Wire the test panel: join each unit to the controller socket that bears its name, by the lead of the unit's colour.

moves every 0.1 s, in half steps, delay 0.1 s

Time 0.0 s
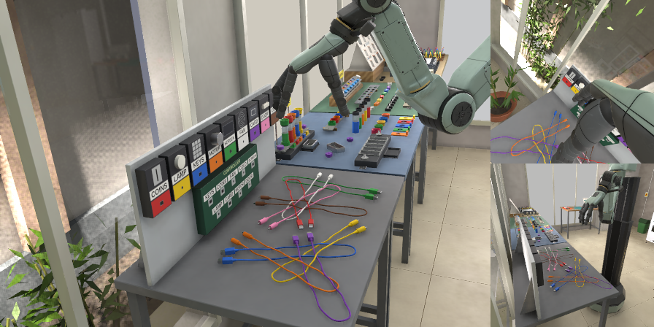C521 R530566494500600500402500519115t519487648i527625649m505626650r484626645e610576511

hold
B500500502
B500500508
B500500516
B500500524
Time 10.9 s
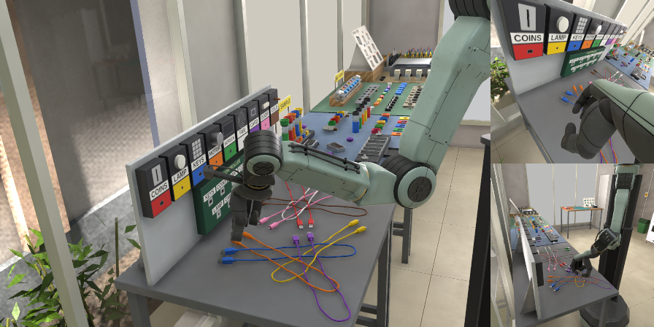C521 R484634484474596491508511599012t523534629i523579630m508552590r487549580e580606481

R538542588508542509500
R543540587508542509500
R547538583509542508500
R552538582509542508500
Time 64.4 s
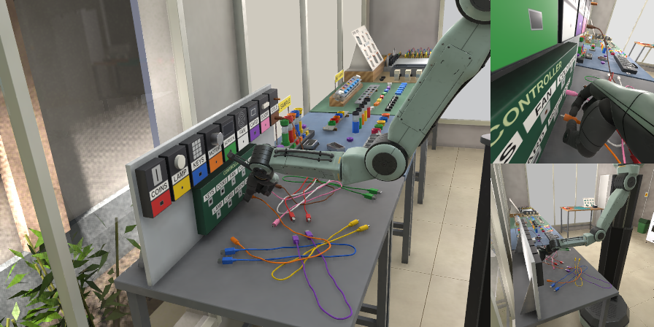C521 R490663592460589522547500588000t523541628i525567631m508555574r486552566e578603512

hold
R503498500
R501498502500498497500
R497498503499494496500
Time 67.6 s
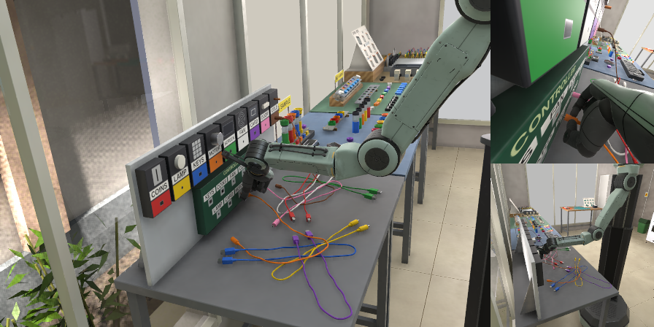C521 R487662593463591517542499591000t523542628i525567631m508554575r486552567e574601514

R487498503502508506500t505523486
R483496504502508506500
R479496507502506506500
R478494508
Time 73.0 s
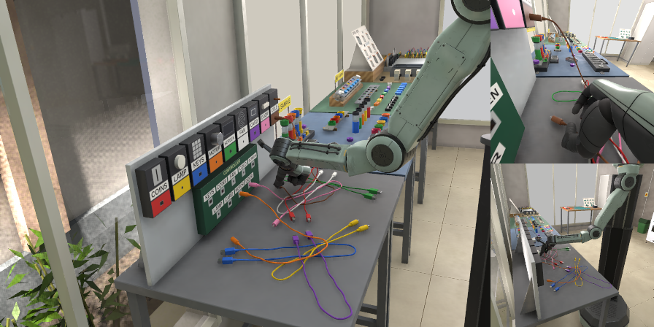C521 R520666621468587539576499564010t522535629i524577630m508553590r487549579e582603521

hold
R495500507
R489504515
R482508525
R479514531
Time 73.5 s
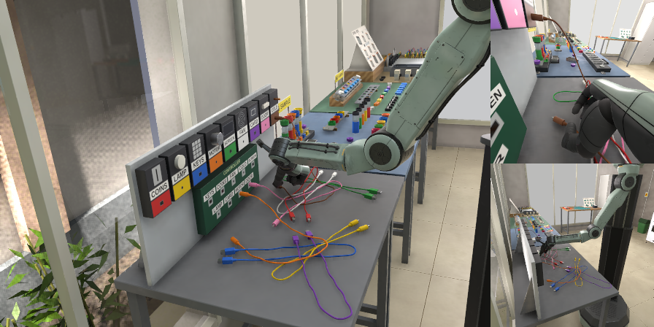C521 R519666622468587539576499564010t522535629i524577630m508553590r487549579e580601523

R483518527
R490524516
R497526505
R500522500
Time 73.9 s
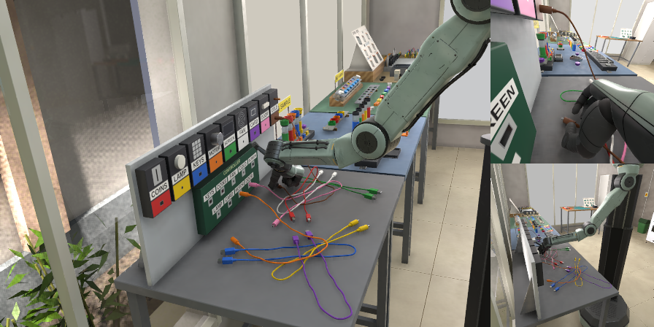C521 R515671628468587539576499564010t522535629i524577630m508553590r487549579e573595530

R499514498
R499508498
hold
R500502500498502501500
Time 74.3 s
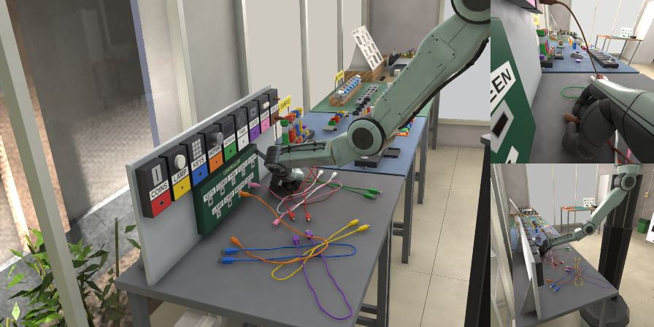C521 R515674628468587539576499565010t522536628i524577630m508553590r487549579e572594531

hold
R500502500500500500500
Rt500500501i500499500
Rt500504500i500496500
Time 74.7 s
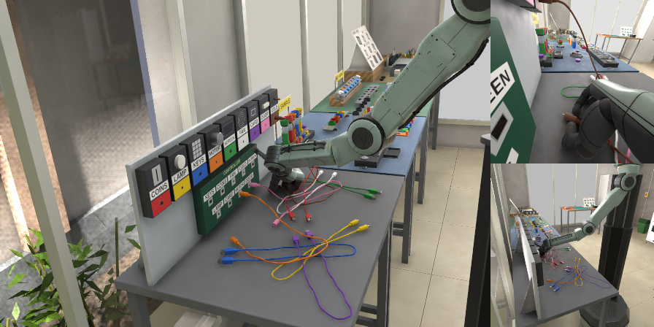C521 R515674628468587538577500564010t522536628i524577630m508553590r487549579e572594531

hold
Ri501496500
Ri500496500
Rt499501500i500496500
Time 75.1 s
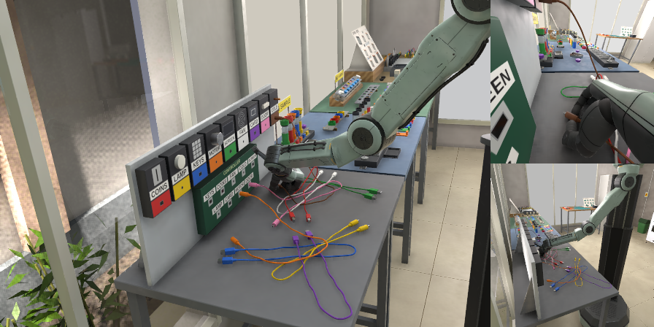C521 R515674628468587538577500564004t523539628i524572630m508553590r487549579e572594531

Rt499500499i500497499
Rt500510496i502489495m500500497r500500497
Rt502518491i504482490m500499496
Rt502516493i503485492m500500496r500500496
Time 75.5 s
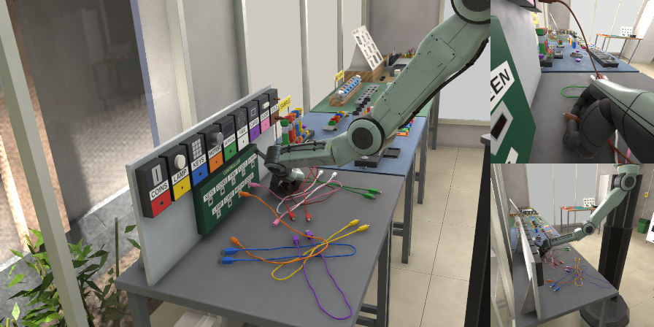C521 R515674628468587538577500564002t523540628i525569630m508553588r487549578e572594531

Ri502488494m500500496r500500497
Rt501515494m500500496r500500497
Rt501513495m500500496r500500497
Rt501510497i502492496m500500496r500501497
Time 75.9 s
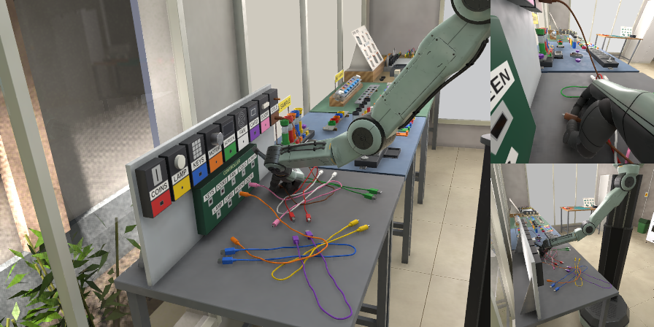C521 R515674628468587538577500564001t522541628i525568630m508553584r487549574e572594531

Rt501511496i502490495m500500496r500501497
Rt501513495i502488494m500500496r500501497
Rt502516493i502486492m500500497r500501497
Rt502518492i503484491m500501497
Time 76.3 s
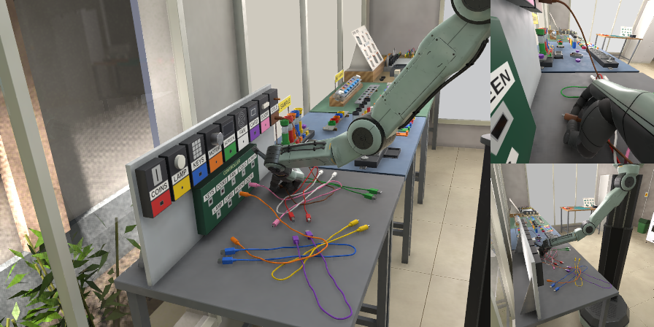C521 R515674628468587538577500564000t522541628i524568630m508553578r486550569e572594531

R503496500t503519490i504482489r500501498
R506488498t503521489i504480488r500501499
R507474496t504518491i503482489m500500499
R512460493t504514494i502486492m500500498r500501499
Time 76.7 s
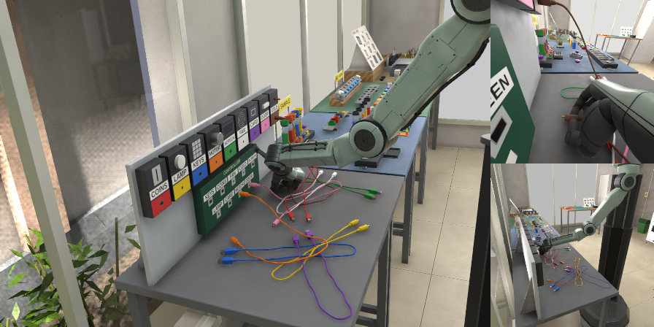C521 R516672628468587538577500564000t520543627i525568630m508554576r486551568e574595530

R514446489500496500500t504510496i502490495r500501498
R514436483500494500500t504511495i502489494r500501499
R512428480499490498500t504514494i503486492m500500501
R511420478499488498500t504516493i503484491r500499501
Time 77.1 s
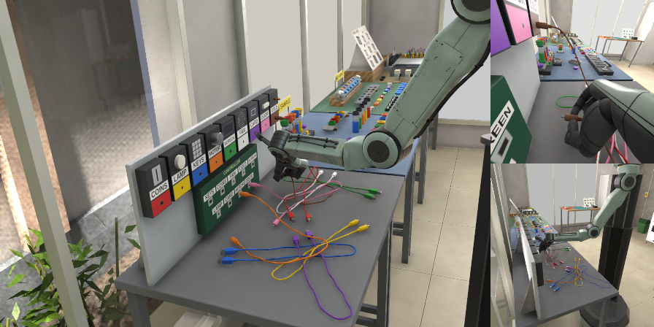C521 R519657624467587536574500568000t520542628i525568631m508554574r486553566e583602523

R511416473499486498500t504518491i503483489
R511418463499484498500t505520490i503481488
R505434449499484498500t506520489i503480487
R496462436497482497500
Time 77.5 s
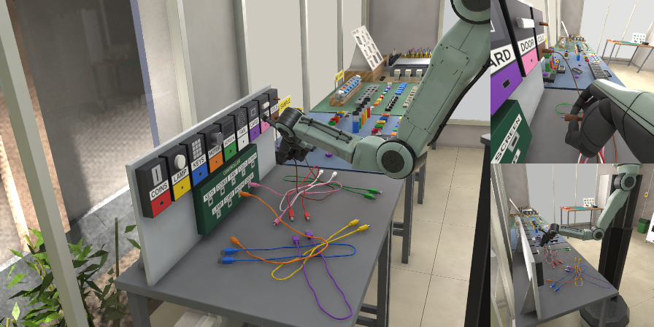C521 R521641617464587532567500574000t519543627i525568630m508554575r486552567e588606518

R474492431497482497500
R446516438499484498500
R425528450499484498500
R415530463497484497500
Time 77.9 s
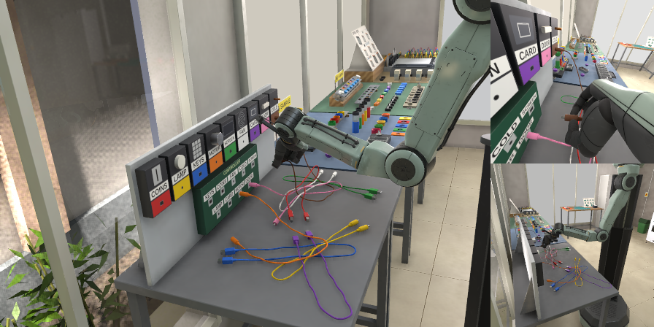C521 R513641603462588527557500582000t520543627i525568630m508554575r486552567e591608511

R424528477497488497500
R440522493500492500500
R459514500498494501500
R475506505
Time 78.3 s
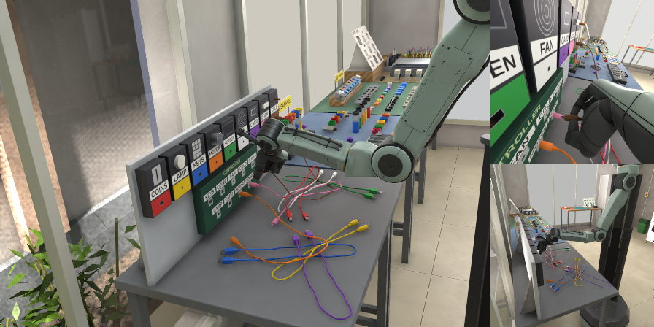C521 R498647598461589523550499587000t520543627i525568630m508554575r486552567e583605512

R488502505
Rt505517492i503484490
Rt505513495i502488493m500500499r500501499
R500498500t504509497i501491495
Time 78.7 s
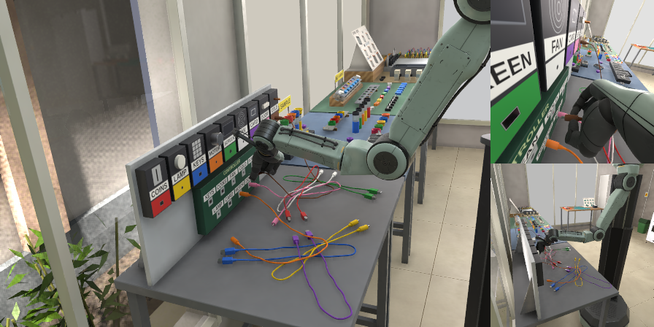C521 R496648599461589522549500587000t520542628i525568631m508554575r486552567e580604514

hold
Rr500500501
hold
R498500501504502505500
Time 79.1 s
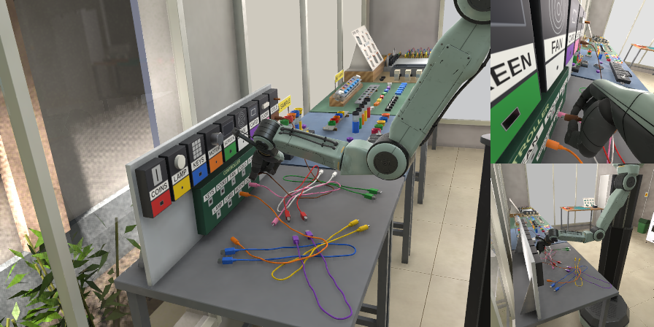C521 R496647599461589522549500587000t520542628i524568631m508554574r486552567e580604514

R497500503506502511500
R493502504510502515500
R488502505514502520500
R487502506511502517500
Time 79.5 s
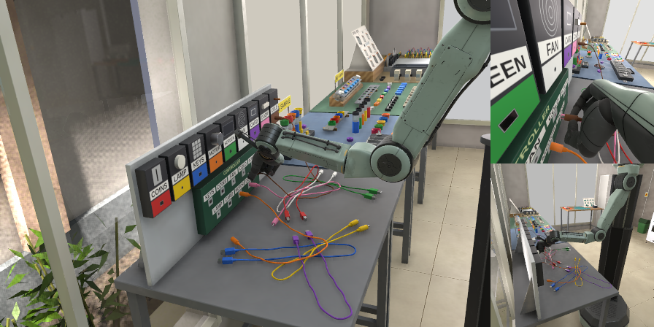C521 R493647600452583529551499586000t520542628i524568631m508554574r486552567e583605512

R487502506506502511500
R487500506
R488500505
R493500504
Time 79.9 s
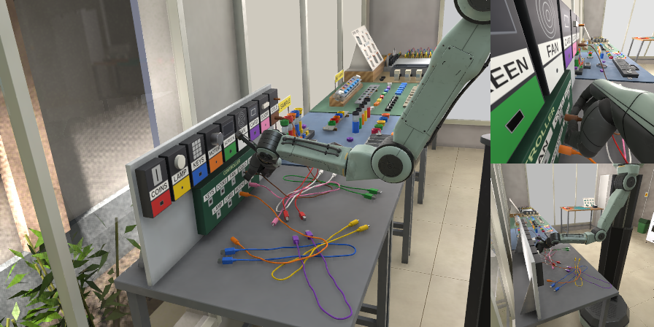C521 R491648602448579531551500586000t520542628i524568631m508554574r486552567e582605512

R494498502t504512495i502489494m500500501
Rt505514494i503486493
Rt505516492i503484491
R495500504t505518491i503483490
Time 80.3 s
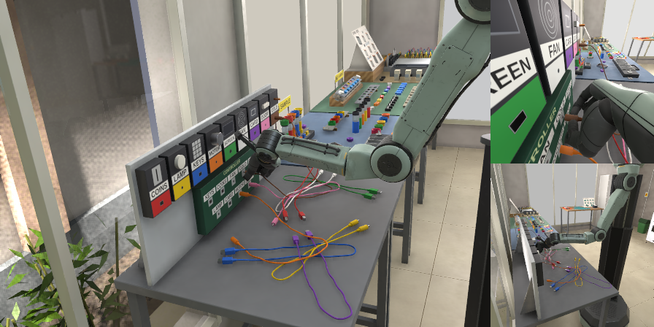C521 R490648602448579532551500586000t520543627i527568631m508554575r486552567e582605512

Rt505519490i502481488
Rt506520489i502480487
hold
hold
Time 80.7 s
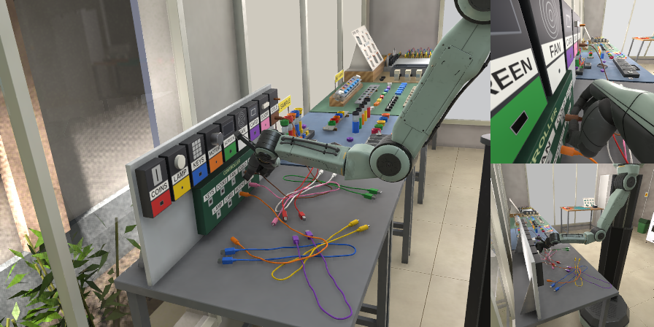C521 R490648602448579532551500586000t519543627i525568630m508554575r486552567e581605513

R496500501t507522488i505478486
R493498501499500498500t507523487i504477485
R487498503497500497500
R483498504
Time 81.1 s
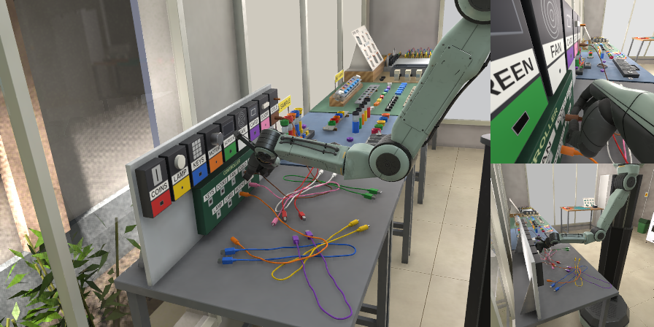C521 R490648602449580531552500586000t519543627i525568630m508554575r486552567e580604513

R480498504500500497500
R477498503500500497500
R478498502499500498500
R477498503
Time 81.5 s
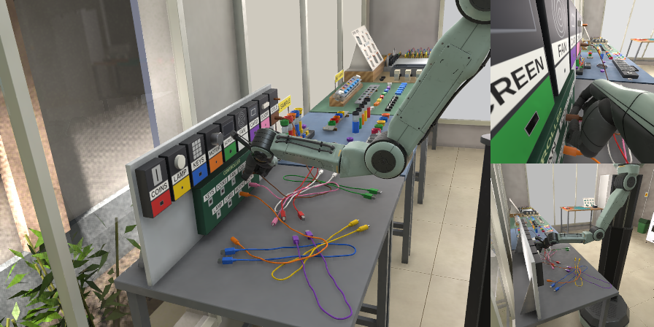C521 R488648603450581531552499585000t519544627i525568630m508554575r486552567e578603514

hold
hold
hold
hold
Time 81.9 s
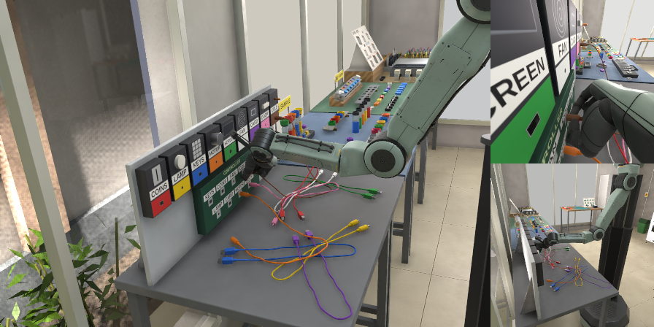C521 R488648603450581531553500585000t518544626i525568630m508554575r486552567e578603514

hold
R481498502t507519491i504480488
R486498501t506515494i503483491
R491498502t505511496i502487494
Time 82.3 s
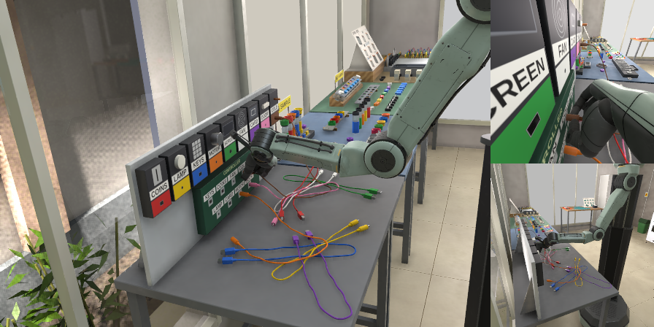C521 R488647603450581531552500585000t518544627i524569630m508554575r486552567e578603514

R498500501t505509497i502488495
R502500499t505508497i502489495
R502500499t505508497i502490495
R502500499t504507497i502491495
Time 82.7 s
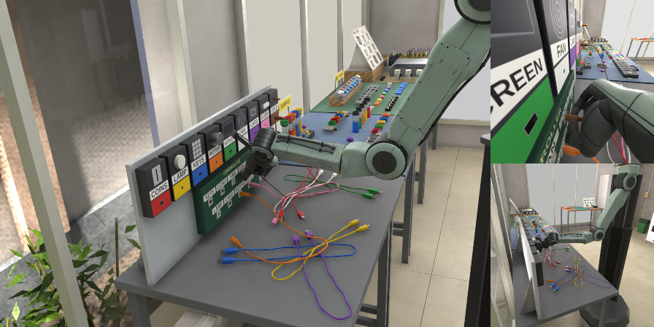C521 R489647602450581531552500585000t520542628i524569631m508554575r486552567e579604514

Ri501492496
Rt503505498i501494497
Rt502503499i501496498m500500501r500499501
Rm500499502r500499502
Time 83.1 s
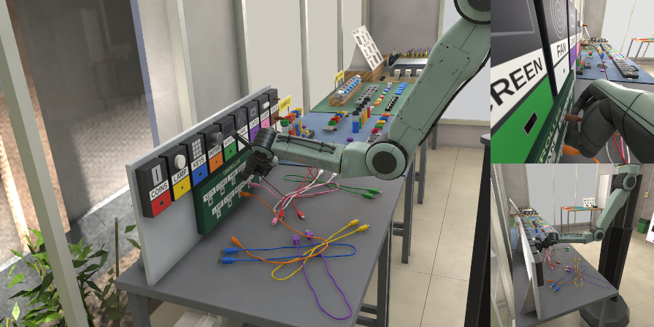C521 R489647602450581531552499586001t520541628i524569631m508554576r486552567e579604513

Rm500499503r500499503
Rt501502499i500498499m500500501r500500501
Rt500501500i499500500m500501498r500501498
Rt500499500i500501500
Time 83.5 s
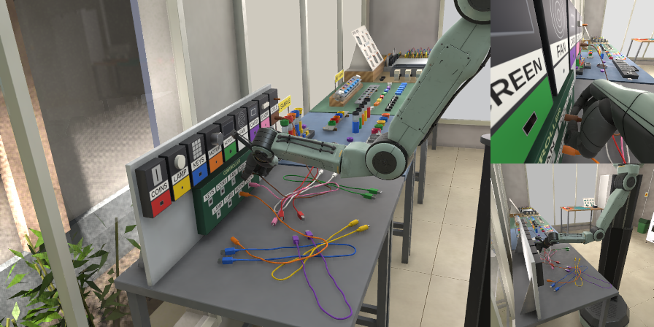C521 R489647602450581531552500586002t520541628i524569631m508554578r486551569e579604514

hold
Rt500499500i500501500
Rt500499500
Rt500495500i499505499m500500501r500499501
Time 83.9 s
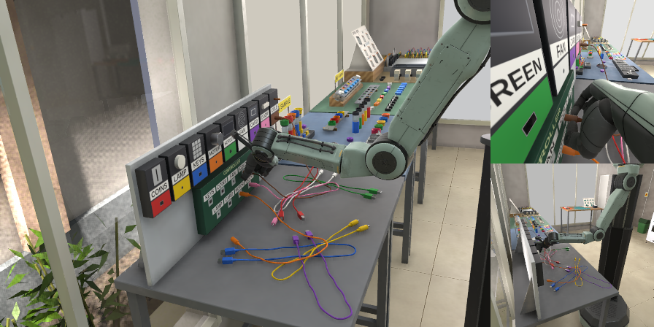C521 R489647602450581531552500586004t520539628i524571631m508554576r486552567e579604514

Rt501492500i499508499m500499506r500498505
Rt502495500m500499507r500497508
Rt502499500m500500507r500497508
Rm500500507r500499506
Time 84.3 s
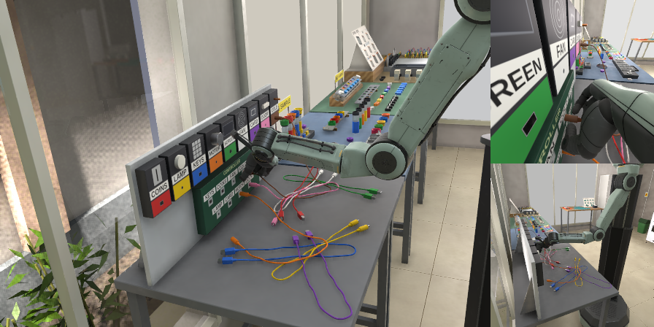C521 R489647602450581531552500586014t522533628i523579631m508553583r487549575e579604514

Rm499499506r500500504
R503498500
R507494496m500500503
R516488492m500500502r500500501
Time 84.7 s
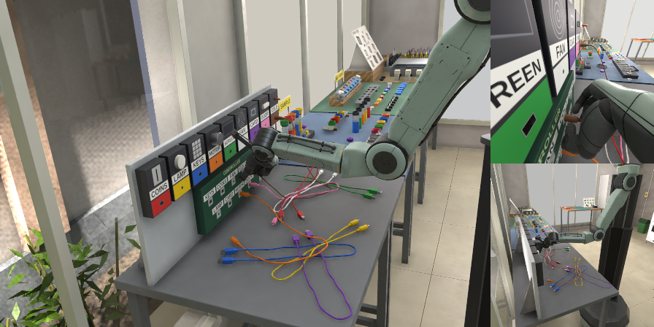C521 R490647602450581531552499586013t522534628i523579631m508552589r487549579e580604513

R530478486500498500500
R544472487497488497500
R556470490495474491500
R559476493495462488500
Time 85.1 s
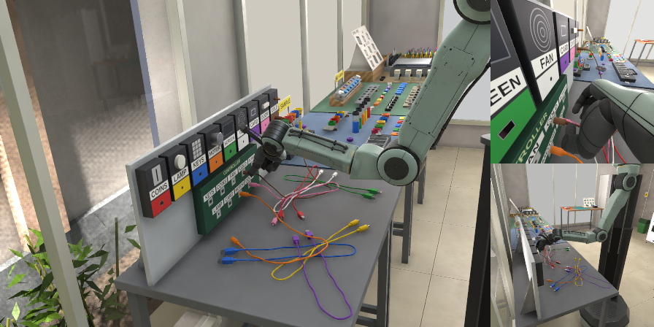C521 R497642599450582526546500589013t522534628i523579631m508552590r487549580e586607511

R554486500497456487500
R549492503496456485500
R547494503497454484500
R548498502500454484500
